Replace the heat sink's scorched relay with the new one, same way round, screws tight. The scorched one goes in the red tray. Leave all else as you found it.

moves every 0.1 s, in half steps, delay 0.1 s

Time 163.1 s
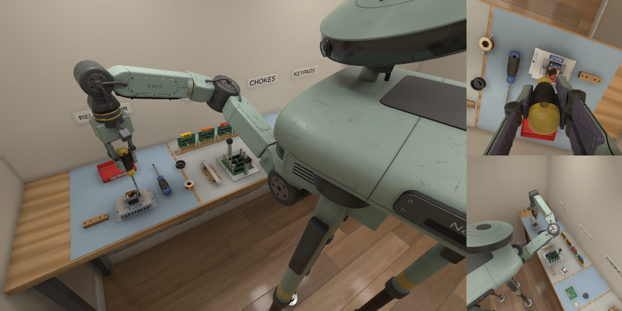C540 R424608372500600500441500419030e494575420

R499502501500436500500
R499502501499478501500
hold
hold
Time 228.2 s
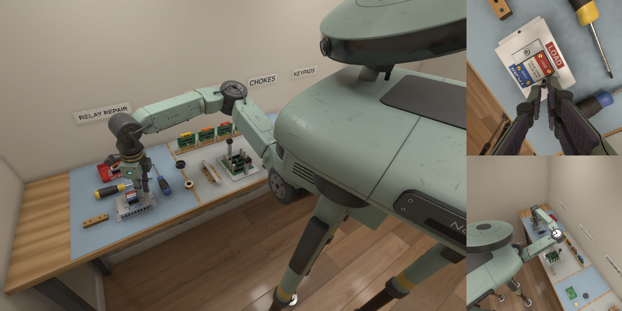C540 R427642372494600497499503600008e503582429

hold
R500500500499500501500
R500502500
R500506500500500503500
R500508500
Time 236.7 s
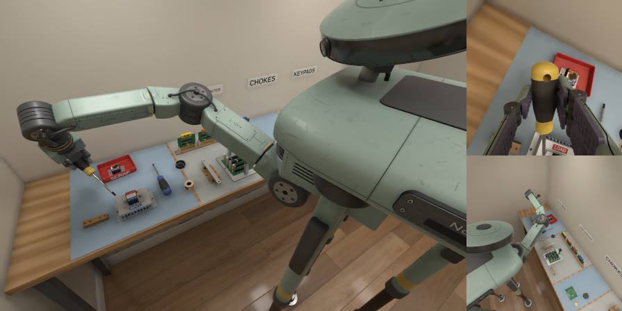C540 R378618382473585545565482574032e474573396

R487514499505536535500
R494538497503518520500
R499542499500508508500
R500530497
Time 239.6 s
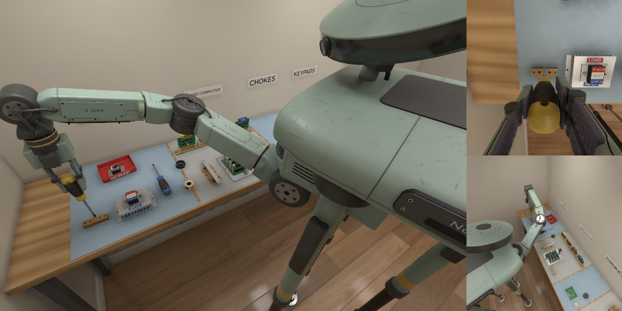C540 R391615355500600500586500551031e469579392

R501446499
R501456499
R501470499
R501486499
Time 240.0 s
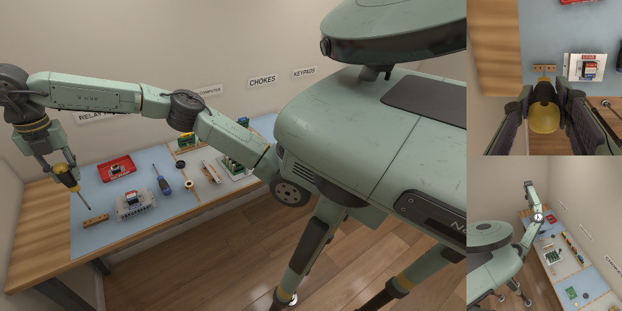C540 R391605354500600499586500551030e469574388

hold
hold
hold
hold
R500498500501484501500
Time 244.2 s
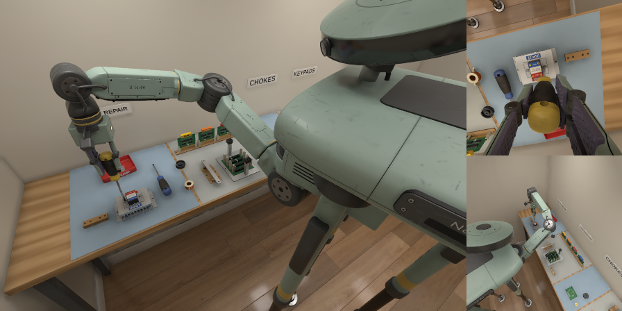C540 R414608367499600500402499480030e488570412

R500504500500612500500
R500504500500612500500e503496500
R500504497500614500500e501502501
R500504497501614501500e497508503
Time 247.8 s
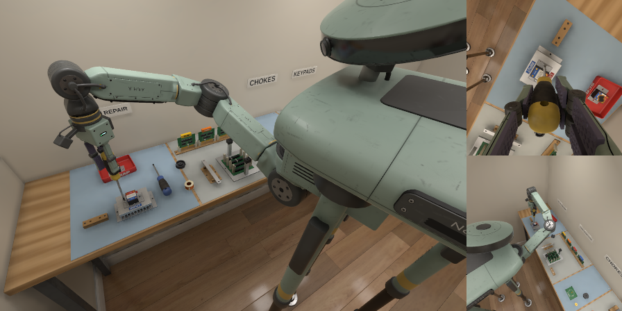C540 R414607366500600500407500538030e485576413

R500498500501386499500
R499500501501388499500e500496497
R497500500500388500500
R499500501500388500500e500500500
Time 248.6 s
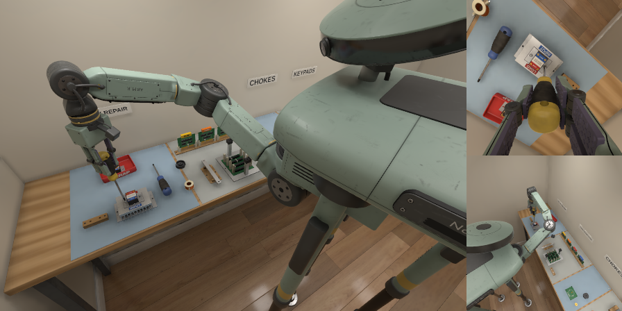C540 R413607366500600500474500404030e485576412

R501510501500544500500e509490503
R501504501500590500500
R501504501500610500500
R501504501500614500500
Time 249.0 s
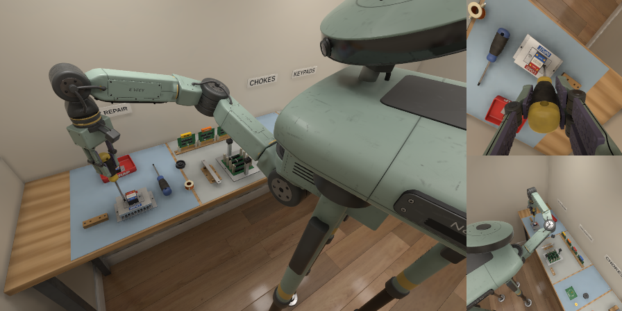C540 R413608366499600500451500413030e486574413

R503504500500612500500e508486500
R503504500500614500500
R501504499500614500500
R501504499500614500500
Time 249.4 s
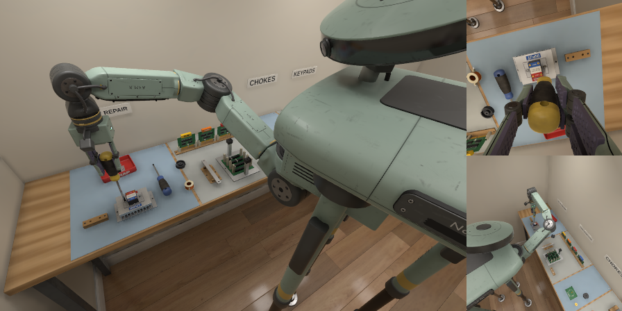C540 R414608367499600500402499480030e488570412

R501504499500614500500
R501504499500614500500e501498501
R500504497500612500500
R499504499500614500500e496508501
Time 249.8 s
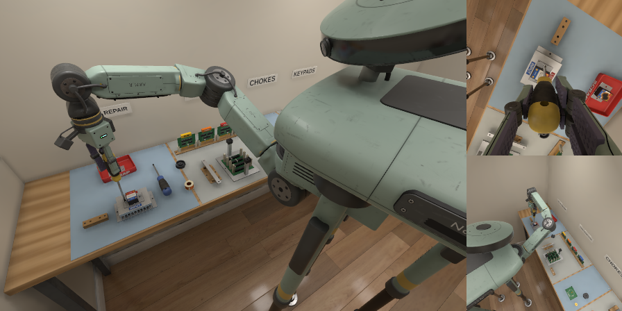C540 R414608366500600500421500561030e490566412

R499504499500614500500
R499504499501612501500e497504500
R499504499501614501500e499506501
R497504500501612501500
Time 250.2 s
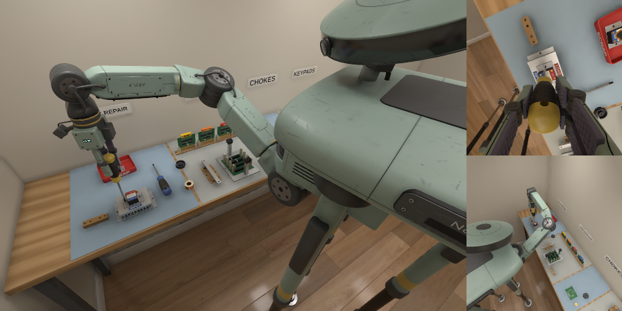C540 R414608366500600500495500600030e489567411

R497504500500612500500e500500500
R497504500501614501500
R497504500501614501500e501496499
R499504501501614501500e497508503
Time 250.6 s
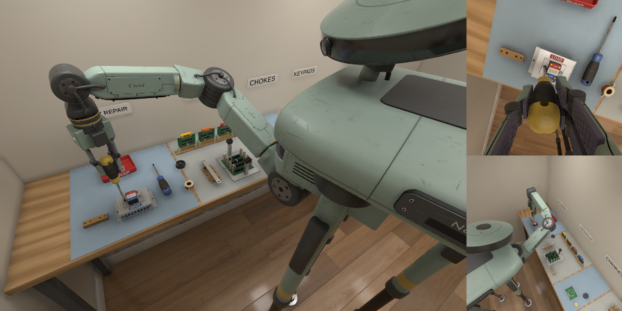C540 R413608365500600500572500570030e489566411

R497504503500614500500e496508501
R497504503500606500500
R499504501501568501500
hold
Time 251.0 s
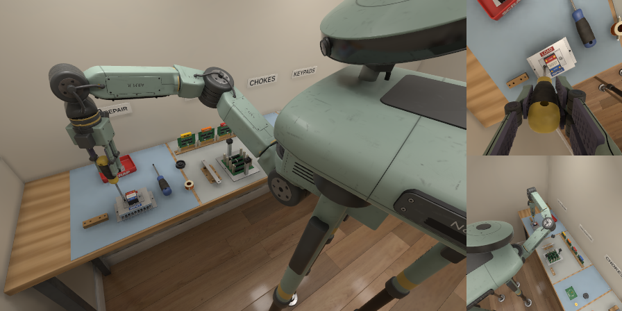C540 R413608366500600499600500493030e489566411

hold
R499504501501500499500
hold
hold
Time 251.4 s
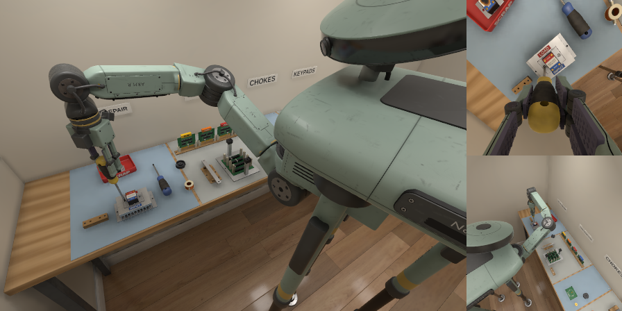C540 R413608365500600500599500483030e490565410

R500496503
R500488503500492500500
R501488501500452500500
R501494499503410500500
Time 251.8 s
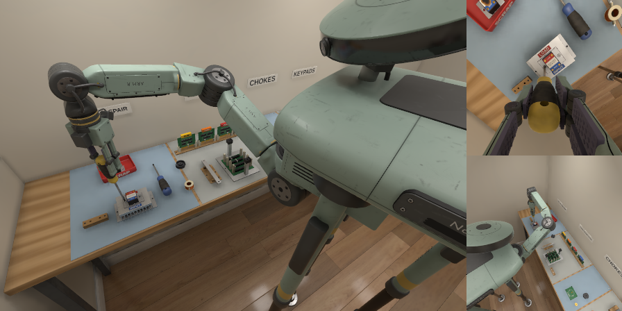C540 R413607366500600500599500485030e490564410

R501500499501392499500
R501500499500388500500
R501500499500390500500e489532509
R503500500500388500500
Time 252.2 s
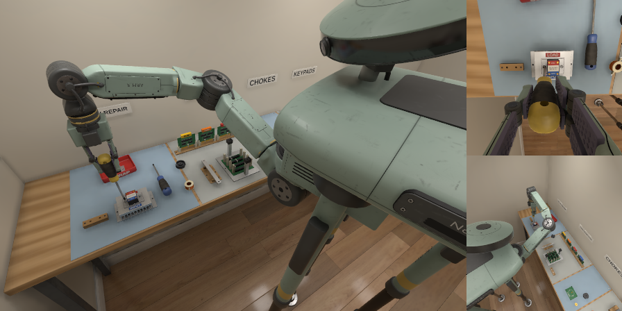C540 R413607366500600500582500557030e488569411

R501500501501390499500
R501500501501388499500
R500500500500386500500e496512501
R501500501499388499500e501500501
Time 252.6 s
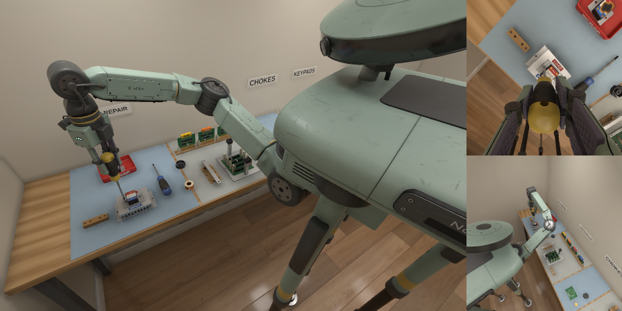C540 R414607366499600500510500599030e485575412

R501500501501388499500
R501500501500388500500e499504501
R499500501500386500500e503496500
R499498504500386500500
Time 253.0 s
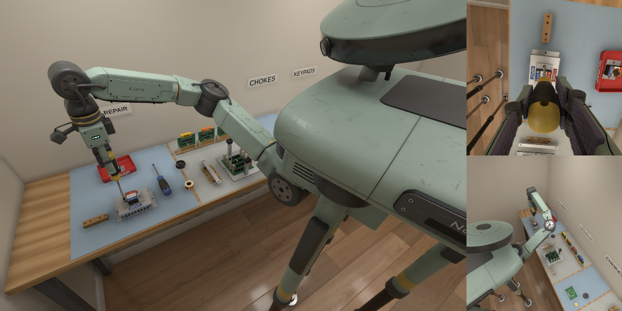C540 R414607366499600500432500573030e485576413

R499500501501388499500e499500499
R499502501501388499500e501492499
R500500500500388500500
R500500500500390500500e497506500
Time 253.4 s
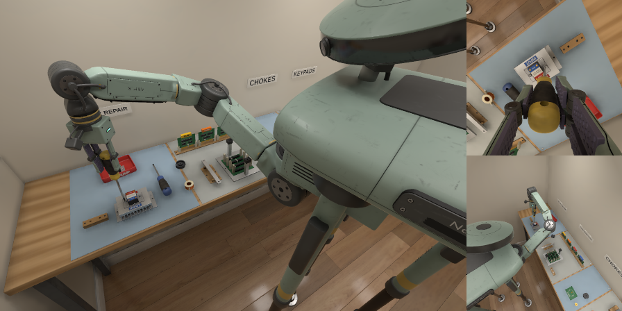C540 R413607367500600500400500496030e486575413

R497500500501388499500e501492496
R497498500501386499500
R499498499500388500500e500500500
R499502499500394500500e503494500
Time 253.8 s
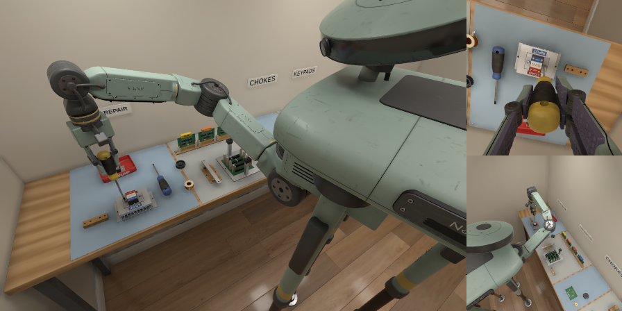C540 R413607366500600500437500422030e485575412

R500508500500438500500
R500512500500486500500
R499510501500542500500
R501504501500590500500
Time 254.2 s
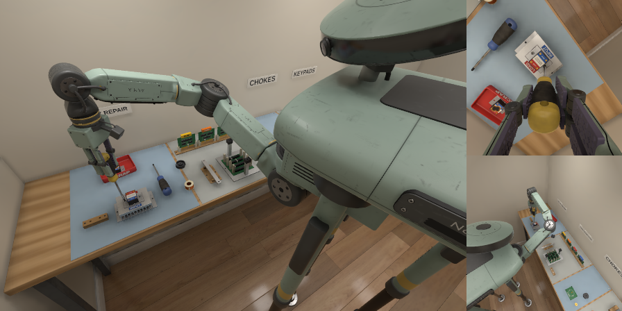C540 R413608366499600500481500402031e486575413

R501504501500610500500
R501504501500612500500
R501504501500612500500e507486499
R503504500500614500500
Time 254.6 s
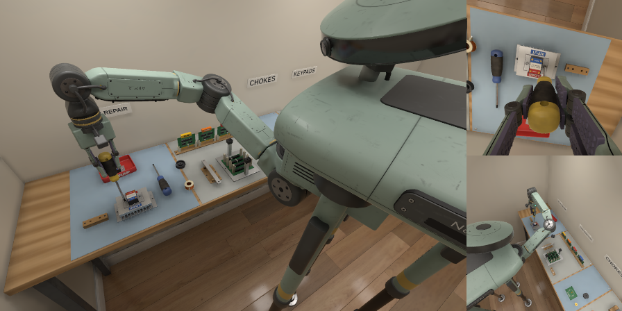C540 R413608367500600500419500442030e488571412

R501504499500616500500
R501504499500614500500
R501504499500614500500e503494500
R500504500500614500500
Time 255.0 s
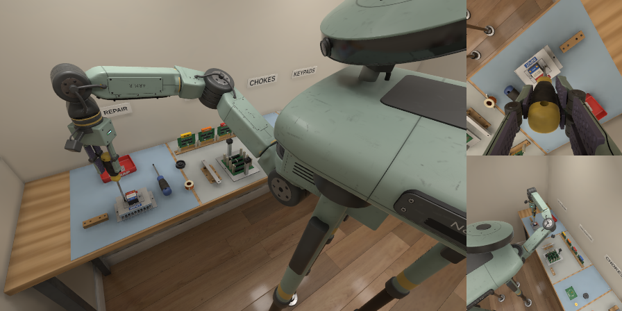C540 R414608366500600500403500523030e490567412

R499504499500614500500e497504500
R499504499500612500500e499506501
R499504499501612501500e500502500
R499504499501614501500e499504501
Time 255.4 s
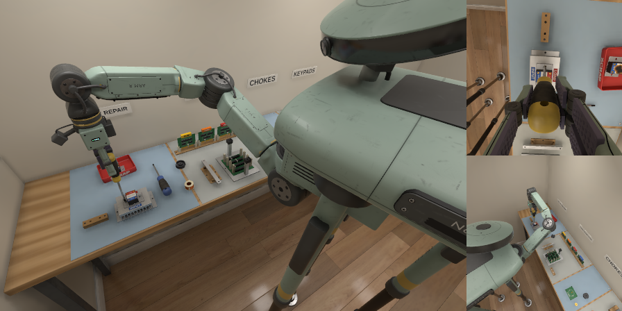C540 R414608366500600500453500589030e489567411

R499504499500614500500
R497504500500614500500e500502500
R497504500501612501500
R497504500501614501500e501496499
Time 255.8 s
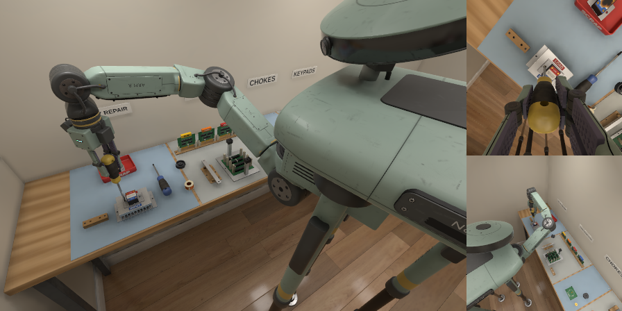C540 R414608366500600500536500593030e489567411

R499504501501612501500e499504501
R497504503500616500500e497510503
R497504503500614500500
R499504501500606500500e497504500
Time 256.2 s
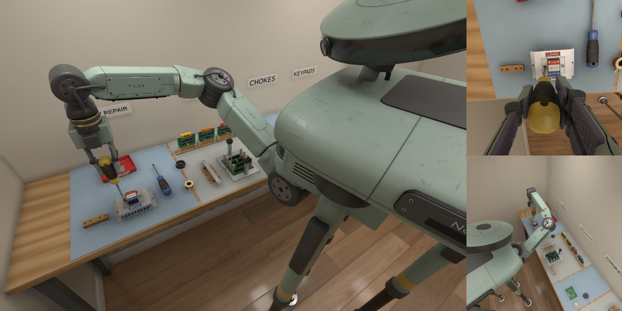C540 R413608365500600500594500534030e489567411

R499504501501568501500
R499504501500524500500
hold
hold
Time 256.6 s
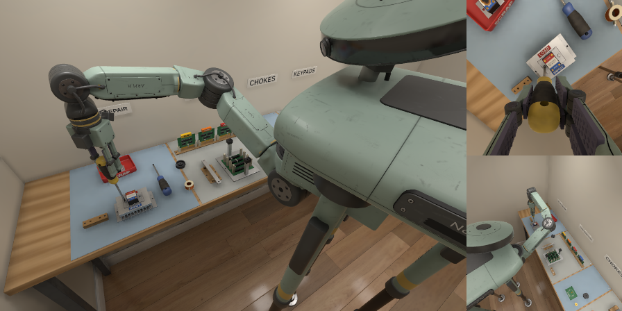C540 R413608366500600499599500483030e489567411

R500496500
R500488500501492499500
R500488500501452499500
R501494499500410500500
R501498501500392500500e489530509
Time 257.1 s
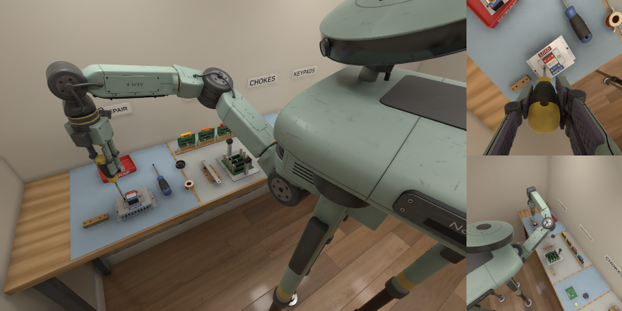C540 R413607366500600500600500499030e488567410

R503500500500388500500
R501500499500388500500
R501500499500388500500
R503500500501390499500
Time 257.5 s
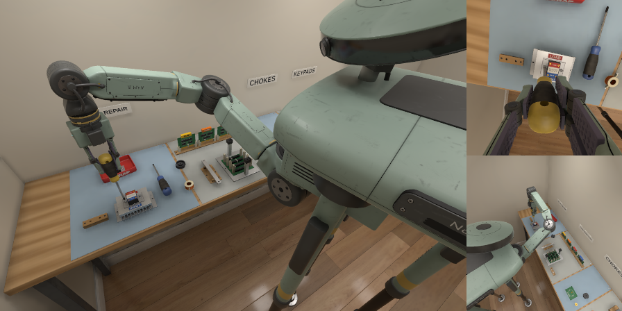C540 R413607366499600500567500574030e486573412

R501500501500390500500e497508503
R501500501500386500500e501500501
R500500503500386500500
R500500503501388499500e500500500
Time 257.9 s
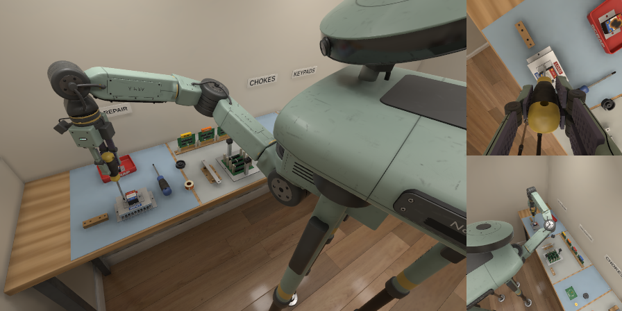C540 R414607366499600500489500599030e486575413

R500500503501386499500e503492500
R501500501500390500500
R500500500500390500500e503496500
R499500501501386499500
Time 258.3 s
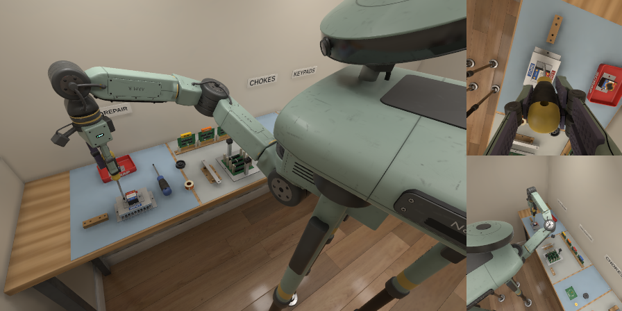C540 R414607366499600500418499557030e485576413

R499498501501388499500
R497502500499388499500e500498500
R497502500499388499500e504490499
R499498501500388500500
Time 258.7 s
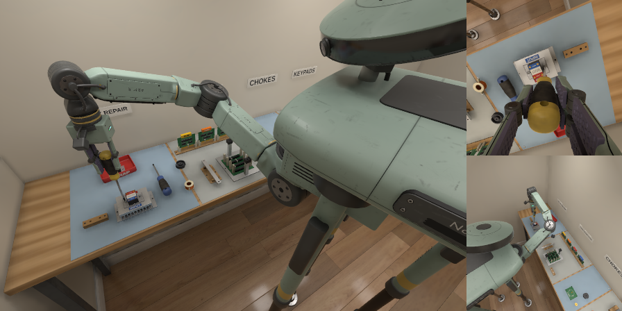C540 R413607366500600500403500475030e485576413

R499500501500386500500e501496499
R497500500501388499500
R499500499501396501500
R500508497500436500500
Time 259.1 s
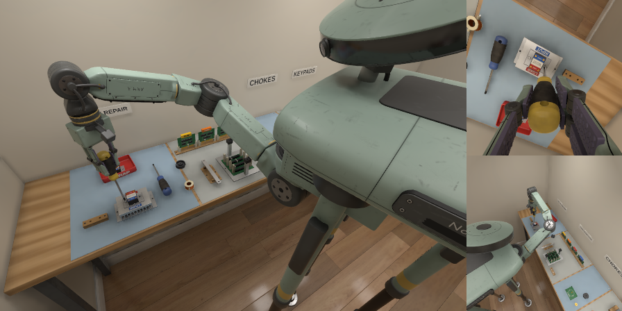C540 R413607367500600500456500410030e485575412

R501512501500484500500
R501508501500542500500
R501504501500590500500
R501504501500610500500
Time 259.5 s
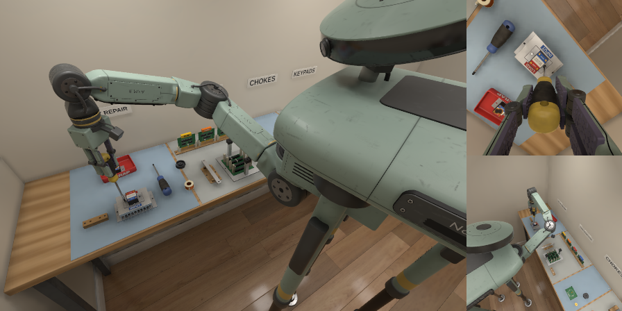C540 R413608366499600500469499405030e485577413

R500504500500612500500
R500504500500614500500
R501504499500614500500
R501504499500614500500
